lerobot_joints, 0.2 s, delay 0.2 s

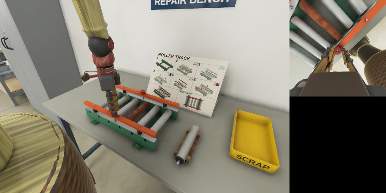R joints -28 13 45 106 -2 15 62, 401 197 126, 1 0 -100, -53 -85 0, 28. Torso joints 380. Camera 174 -271 498, 56 64 -52, 74 -67 -3
{"j1.pos": -28.4, "j2.pos": 12.9, "j3.pos": 45.2, "j4.pos": 106.4, "j5.pos": -1.9, "j6.pos": 14.9, "j7.pos": 62.1, "grip.pos": 21, "t1.pos": 380.2}

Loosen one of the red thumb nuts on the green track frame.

{"j1.pos": -28.3, "j2.pos": 12.9, "j3.pos": 44.9, "j4.pos": 106.8, "j5.pos": -0.9, "j6.pos": 14.8, "j7.pos": 9.5, "grip.pos": 18, "t1.pos": 380.2}
